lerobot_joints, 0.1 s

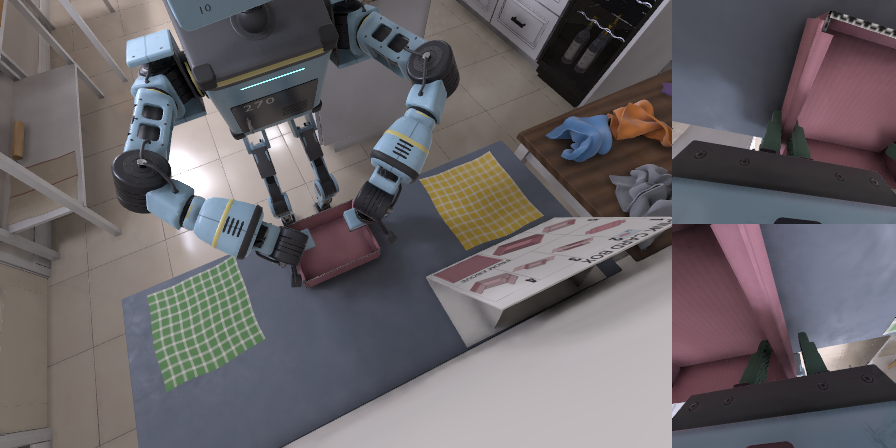R joints 128 18 -120 77 125 -81 47, 497 -118 31, -41 0 -91, 1 -100 -1, 40. L joints 130 15 -120 79 120 -74 54, 514 89 35, -26 1 -97, 0 -100 -1, 9. Torso joints 378. Base. Camera 870 -93 819, -44 13 -89, 39 92 -6
{"right_j1.pos": 127.6, "right_j2.pos": 17.9, "right_j3.pos": -120.2, "right_j4.pos": 77.2, "right_j5.pos": 124.9, "right_j6.pos": -80.7, "right_j7.pos": 47.3, "right_grip.pos": 36, "left_j1.pos": 129.9, "left_j2.pos": 14.8, "left_j3.pos": -120.4, "left_j4.pos": 79.5, "left_j5.pos": 119.6, "left_j6.pos": -74.5, "left_j7.pos": 54.0, "left_grip.pos": 8, "t1.pos": 378.1, "forward.pos": 0.0, "left.pos": 0.0, "turn_left.pos": 0.0}

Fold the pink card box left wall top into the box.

{"right_j1.pos": 129.6, "right_j2.pos": 18.7, "right_j3.pos": -118.8, "right_j4.pos": 78.1, "right_j5.pos": 125.7, "right_j6.pos": -83.0, "right_j7.pos": 48.0, "right_grip.pos": 36, "left_j1.pos": 130.3, "left_j2.pos": 14.8, "left_j3.pos": -120.1, "left_j4.pos": 79.8, "left_j5.pos": 119.7, "left_j6.pos": -74.8, "left_j7.pos": 54.3, "left_grip.pos": 36, "t1.pos": 378.1, "forward.pos": 0.1, "left.pos": 0.0, "turn_left.pos": 0.0}
